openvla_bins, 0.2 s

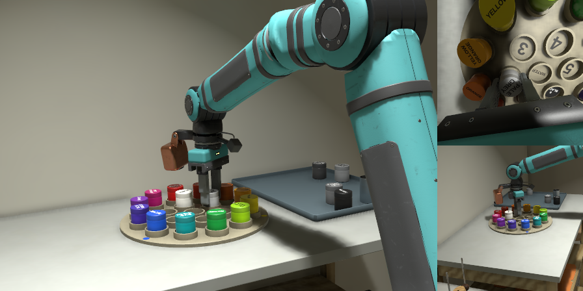R -19 123 1190, 5 98 17, -51 17 -85, 40. Camera 362, -5 -98 -17

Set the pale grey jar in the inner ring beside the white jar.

128 127 127 128 128 128 120
